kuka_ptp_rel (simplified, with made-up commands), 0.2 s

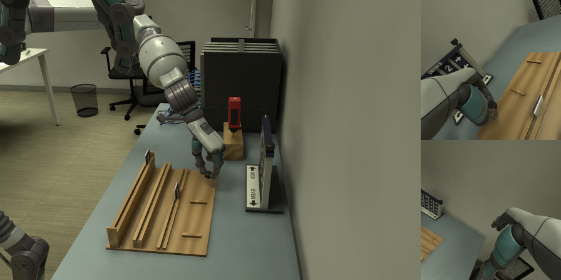R joints 16 124 23 119 102 -58 45, 605 -339 1339, 0 0 -100, 100 0 0, 119, tips 21 -14 152, 30 130 154, 6 130 155. L joints 109 49 -115 104 52 -34 46, 729 158 848, 0 0 -100, -86 51 0, 10, tips 21 -36 153, 23 -77 155, 9 -55 79. Torso joints 490. Base. Camera 808 -720 1433, -7 88 -47, 100 8 0

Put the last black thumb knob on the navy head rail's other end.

R: PTP_REL {A1 -0.04, A2 0.02, A3 0.02, A4 -0.05, A5 0.02, A6 0.01, A7 -0.03}
L: PTP_REL {A1 4.20, A2 0.53, A3 -0.82, A4 -1.14, A5 7.66, A6 0.00, A7 -5.94}
L: GRIP(0.0)
